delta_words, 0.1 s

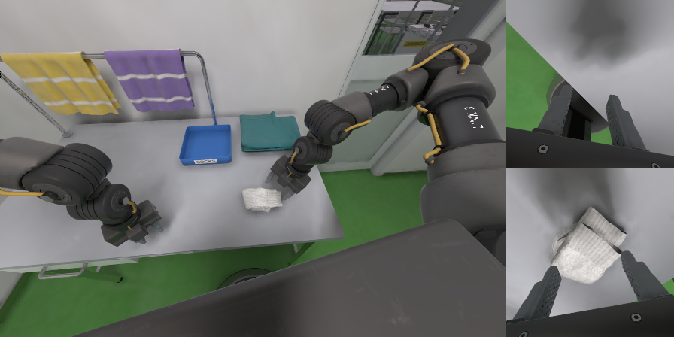R 85 505 307, -31 95 5, 71 26 -66, 73. L -303 514 155, -1 100 0, 76 1 65, 42. Base. Head -15 52. Camera 1399, 0 79 62, 100 0 0

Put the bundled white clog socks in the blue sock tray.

R left 9 up 2 tipnear 2 cw 9 tipright 4 open 7 L right 0 B500500500
